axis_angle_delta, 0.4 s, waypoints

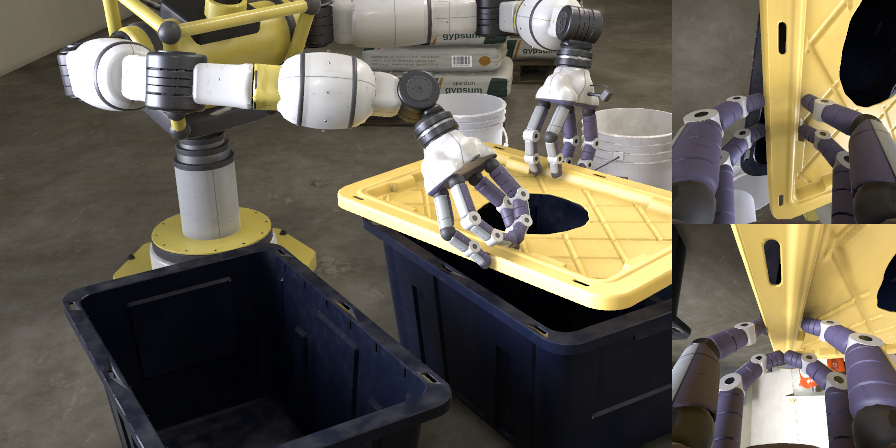R 1138 -52 474, 65 3 -76, 3 100 7, 54, tips 30 -39 235, 29 41 234, -29 10 226, -29 -11 226. L 912 411 449, 10 -31 -94, -3 -95 31, 57, tips 29 40 234, 29 -43 235, -29 -43 235, -29 39 234. Camera 2201 -1343 1226, -71 59 -39, 65 76 -5

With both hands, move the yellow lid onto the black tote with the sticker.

right position: -3.6 -14.5 0.8; rotation: 0.03 0.29 -0.96 2.3; gripper: 3.9; thumb: 0.0 2.9 -1.0; index: 0.0 -4.0 -1.4; middle: 0.0 -0.8 -0.3; ring: 0.0 0.8 -0.3
left position: -1.6 -13.4 0.7; rotation: 0.20 0.03 -0.98 2.5; gripper: 4.3; thumb: 0.0 -2.8 -0.9; index: 0.0 4.0 -1.4; middle: 0.0 4.1 -1.4; ring: 0.0 -3.6 -1.3
